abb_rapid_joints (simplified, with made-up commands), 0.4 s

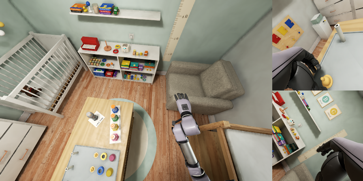R joints -25 12 128 -25 -43 16, 407 -370 1163, 42 -38 -82, 89 2 45, 96, tips 15 -12 123, 26 105 124, 5 106 125, -16 106 122, -40 102 103. L joints -56 15 90 -14 -62 149, -96 452 858, 1 -5 -100, 64 -77 5, 45, tips 15 -17 124, 23 -76 125, 5 -77 125, -11 -40 66, -27 -38 60. Torso joints 784. Base. Camera 224 -13 1800, 48 -9 -87, -19 -98 0
T_ROB_R: MoveAbsJ [-25.0,11.9,128.0,-25.2,-43.3,16.5], v10, fine, tool0;
T_ROB_R: g_MoveTo 96.0;
T_ROB_R: Set_thumb [15.0,-12.1,123.1];
T_ROB_R: Set_index [25.9,105.4,124.4];
T_ROB_R: Set_middle [5.0,106.3,125.3];
T_ROB_R: Set_ring [-16.1,106.2,121.7];
T_ROB_R: Set_little [-39.7,102.0,103.2];
T_ROB_L: MoveAbsJ [-55.6,14.7,89.8,-13.8,-61.6,148.9], v10, fine, tool0;
T_ROB_L: g_MoveTo 44.6;
T_ROB_L: Set_thumb [15.3,-16.9,124.5];
T_ROB_L: Set_index [23.1,-76.2,125.3];
T_ROB_L: Set_middle [5.0,-76.7,125.3];
T_ROB_L: Set_ring [-11.3,-40.3,66.3];
T_ROB_L: Set_little [-27.1,-37.8,59.6];
Set_torso [784.2];
Set_base [0.0,0.0,0.0];

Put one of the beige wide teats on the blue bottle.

T_ROB_L: MoveAbsJ [-53.4,13.1,84.8,-17.6,-61.0,152.3], v50, fine, tool0;
T_ROB_L: g_MoveTo 44.4;
T_ROB_L: Set_thumb [15.2,-17.1,124.5];
T_ROB_L: Set_index [23.0,-76.0,125.3];
T_ROB_L: Set_middle [5.0,-77.0,125.3];
T_ROB_L: Set_ring [-11.3,-40.1,66.7];
T_ROB_L: Set_little [-27.1,-37.7,59.0];
Set_base [0.1,0.0,0.0];
